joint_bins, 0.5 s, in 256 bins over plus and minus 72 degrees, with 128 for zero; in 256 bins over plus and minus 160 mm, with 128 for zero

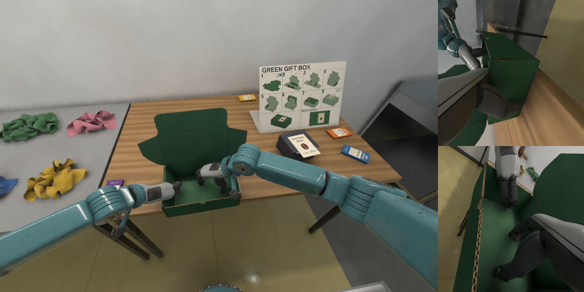R joints 51 28 -68 95 48 -53 2, 471 -32 797, 1 1 -100, 54 84 1, 70, tips 15 3 124, 21 88 126, 4 88 125. L joints 42 48 -68 110 32 -31 -32, 480 127 808, 64 3 -77, -5 100 0, 15, tips 15 -42 122, 21 -73 125, 5 -71 124. Torso joints 305. Base. Head -8 47. Camera 145 -11 1360, 68 -10 -73, -15 -99 0

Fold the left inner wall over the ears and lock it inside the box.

128 128 128 127 129 128 127 181 128 128 128 128 128 128 128 128 128 122 125 129 122 119 135 128 2 128 129 129 127 130 128 128 128 128 128 128 128 128 128 128
